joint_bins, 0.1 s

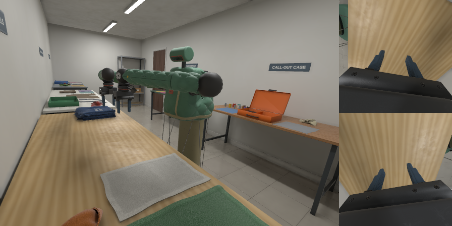R joints 95 45 -88 115 95 -93 -17, 691 -137 1033, 0 0 -100, -100 3 0, 61. L joints 97 39 -91 113 96 -91 -18, 698 87 1032, 0 0 -100, 100 -4 0, 58. Torso joints 629. Base. Camera 1179 948 1264, -70 -68 -24, -71 70 6

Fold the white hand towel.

128 128 128 128 128 128 128 141 128 128 128 128 128 128 128 136 128 133 152 129
